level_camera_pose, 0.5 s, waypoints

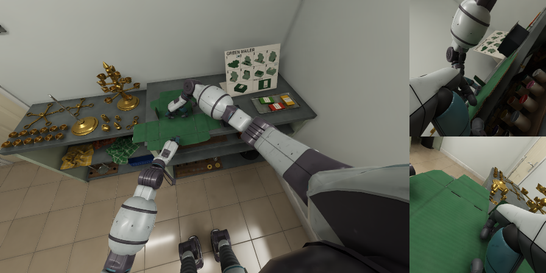R -181 694 621, -2 100 3, -99 -1 -14, 27, tips 24 25 132, 25 91 133, 8 54 93. L -179 696 407, -4 73 68, -39 61 -69, 16, tips 24 -32 133, 26 -83 135, 9 -54 93. Base. Camera 694, 0 83 56, 100 0 0
R455674405498600503401499486027t500500500i500500500m500500500 L455674352496573568461561431016t500500500i500500500m500500500 B500500500

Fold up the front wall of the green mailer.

R455678405499600503401500486028t501499503i499501505 L455667356499575566459560431017t500501500i500499500m500499500
